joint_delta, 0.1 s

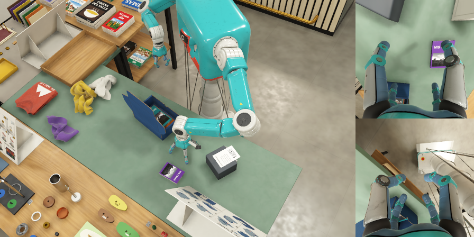R joints 38 42 -62 137 53 -101 -41, 255 -154 136, 3 6 -100, -65 76 3, 53, tips 0 -33 123, 34 0 123, 0 33 123, -33 0 123. L joints 16 82 -38 117 72 -73 -62, 323 439 117, 1 0 -100, 18 98 0, 126, tips 0 72 123, 70 0 124, 0 -70 124, -69 0 125. Torso joints 544. Base. Camera 493 1189 1501, -12 -56 -82, -94 32 -8

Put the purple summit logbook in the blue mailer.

R500500500500500500500501t500500500i501500500m500500500r500500500 L553455491378518480428500t500500500i502500499m500498499r496500498
